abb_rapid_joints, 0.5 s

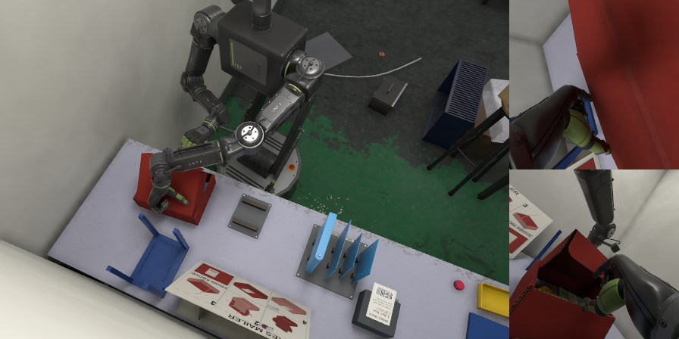R joints 15 16 -61 117 -62 -69 69, 464 -15 127, 82 0 -58, 58 1 82, 28, tips 15 18 124, 15 79 125, 7 44 74, -10 41 66, -21 39 60. L joints 82 -2 -82 38 62 -76 -15, 638 51 101, -4 56 -83, -62 64 46, 65, tips 14 8 123, 16 -99 125, 7 -43 74, -10 -40 66, -22 -39 60. Torso joints 413. Base. Camera 844 546 1280, -38 -26 -89, -58 81 1
T_ROB_R: MoveAbsJ [15.2,15.9,-61.3,117.4,-61.9,-68.5,69.1], vmax, fine, tool0;
T_ROB_R: g_MoveTo 28.4;
T_ROB_R: Set_thumb [14.8,17.9,124.2];
T_ROB_R: Set_index [14.9,78.7,125.3];
T_ROB_R: Set_middle [6.6,43.9,73.8];
T_ROB_R: Set_ring [-9.9,40.5,66.2];
T_ROB_R: Set_little [-21.1,38.8,59.6];
T_ROB_L: MoveAbsJ [81.6,-1.7,-81.7,38.3,62.5,-75.8,-15.4], vmax, fine, tool0;
T_ROB_L: g_MoveTo 64.5;
T_ROB_L: Set_thumb [14.2,8.4,123.4];
T_ROB_L: Set_index [15.7,-98.9,125.4];
T_ROB_L: Set_middle [6.6,-43.2,74.0];
T_ROB_L: Set_ring [-10.0,-39.9,66.1];
T_ROB_L: Set_little [-21.7,-39.3,59.6];
Set_torso [413.4];
Set_base [0.0,0.0,0.0];

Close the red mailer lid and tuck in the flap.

T_ROB_R: MoveAbsJ [14.7,15.9,-61.1,121.9,-60.8,-70.4,64.9], vmax, fine, tool0;
T_ROB_R: g_MoveTo 28.5;
T_ROB_R: Set_thumb [15.1,18.3,123.7];
T_ROB_R: Set_index [14.9,78.1,125.1];
T_ROB_R: Set_middle [6.6,43.9,73.9];
T_ROB_R: Set_ring [-10.0,40.6,65.8];
T_ROB_R: Set_little [-20.8,38.8,59.7];
T_ROB_L: MoveAbsJ [81.3,-1.5,-81.8,39.0,62.2,-75.5,-14.4], vmax, fine, tool0;
T_ROB_L: g_MoveTo 63.4;
T_ROB_L: Set_thumb [23.1,5.5,124.4];
T_ROB_L: Set_index [14.8,-102.9,124.6];
T_ROB_L: Set_middle [6.6,-43.2,73.8];
T_ROB_L: Set_ring [-10.0,-39.9,66.2];
T_ROB_L: Set_little [-21.5,-39.3,59.7];
